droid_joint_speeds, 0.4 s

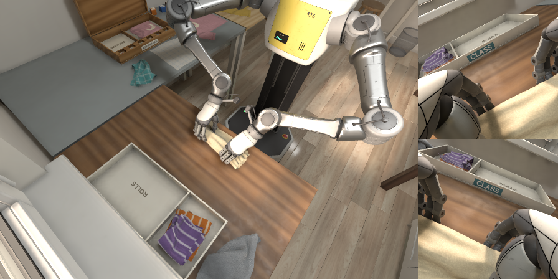R joints 79 43 -105 113 26 -62 126, 638 -43 18, 5 22 -97, 99 -14 2, 46, tips 14 21 134, 25 82 135, 6 83 135, -11 78 131. L joints 61 49 -82 110 29 -54 91, 656 76 19, -1 -23 -97, -99 13 -3, 50, tips 12 -13 134, 25 -79 136, 7 -79 136, -11 -79 132. Torso joints 678. Base. Camera 1082 261 774, -46 -31 -83, -63 77 6

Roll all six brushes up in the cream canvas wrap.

[0.00, 0.00, 0.00, 0.00, 0.00, 0.00, 0.00, 0.71, 0.001, 0.003, 0.001, 0.001, -0.003, 0.000, 0.000, 0.000, 0.000, 0.000, 0.000, 0.000, 0.00, 0.00, 0.00, 0.00, 0.00, 0.00, 0.00, 0.67, -0.001, 0.005, 0.000, -0.002, 0.016, -0.001, 0.000, 0.011, -0.002, 0.000, 0.016, -0.002, 0.000, 0.000, 0.000, 0.000]
